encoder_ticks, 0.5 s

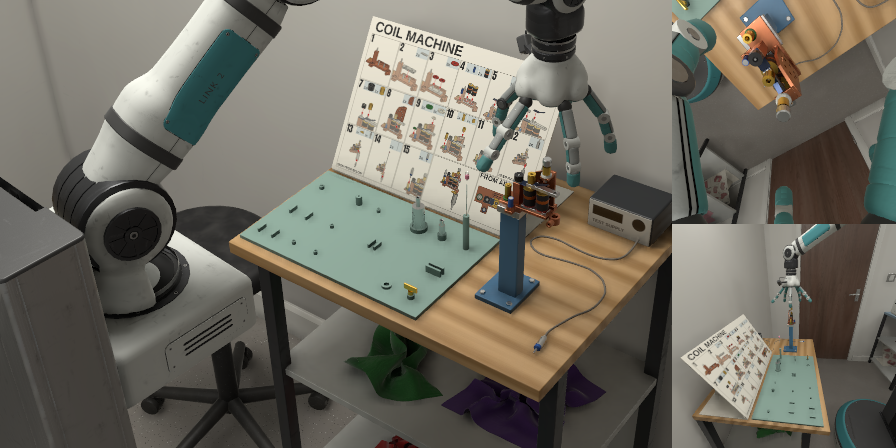R joints 15 40 76 -1 64 70, 676 -167 300, 0 -1 -100, 9 -100 1, 156, tips 0 -83 147, 111 -36 131, 52 71 147, -51 70 147, -112 -37 130. Torso joints 789. Base. Camera -444 -944 1162, 54 60 -59, 71 -70 -6
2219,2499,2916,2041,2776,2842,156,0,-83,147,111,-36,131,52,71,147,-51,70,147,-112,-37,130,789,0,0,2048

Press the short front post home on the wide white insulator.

2219,2505,2919,2041,2766,2842,123,0,-70,147,113,-37,129,40,55,147,-39,54,147,-113,-37,129,789,0,0,2048
